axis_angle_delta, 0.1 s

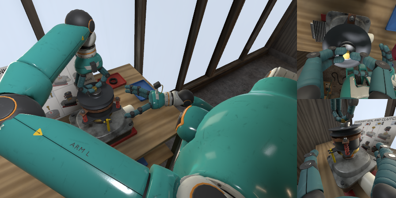R 422 16 215, 68 74 -5, 73 -68 -9, 126, tips 0 -81 143, 12 79 144, -12 79 144. L 504 104 279, -1 0 -100, -12 -99 0, 9, tips 0 16 129, 12 -8 130, -12 -12 131. Base. Camera 72 326 708, 44 -55 -71, -74 -67 7

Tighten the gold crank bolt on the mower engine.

right position: -0.1 0.0 0.0; thumb: 0.0 -0.1 -0.1; index: 0.0 0.0 0.0; middle: 0.0 0.0 0.0
left position: -0.4 0.0 0.0; rotation: 0.00 0.00 -1.00 27.0; gripper: 0.0; thumb: 0.0 -0.8 -0.4; index: 0.0 0.4 -0.3; middle: 0.0 0.8 -0.4
base: 0.0 0.0 0.0
